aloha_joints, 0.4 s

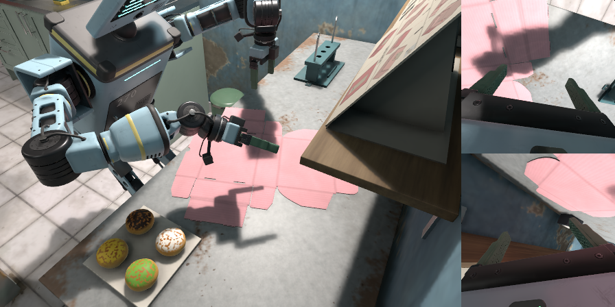R joints 126 39 -92 102 39 -41 23, 694 -93 148, 82 43 -39, -58 58 -57, 110. L joints 145 39 -95 94 108 -98 56, 529 203 163, 0 0 -100, 0 100 0, 110. Torso joints 320. Camera 940 -627 657, -41 61 -67, 85 53 -3
[2.536, 0.678, -1.650, 1.644, 1.890, -1.715, 0.979, 1.00, 2.201, 0.686, -1.601, 1.773, 0.677, -0.709, 0.393, 1.00, 0.320]

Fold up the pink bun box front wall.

[2.536, 0.678, -1.650, 1.644, 1.890, -1.715, 0.979, 1.00, 2.188, 0.704, -1.541, 1.750, 0.960, -1.050, 0.653, 1.00, 0.320]
